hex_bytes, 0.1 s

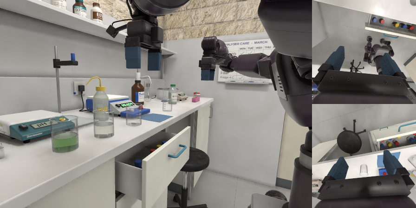R 272 -6 916, 0 100 0, -51 0 -86, 93. L -32 -35 484, 0 100 0, 47 0 88, 94. Camera 400, 0 15 99, 100 -2 0

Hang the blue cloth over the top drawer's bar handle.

70A88F86F8028068D55F58007FF800800800800000
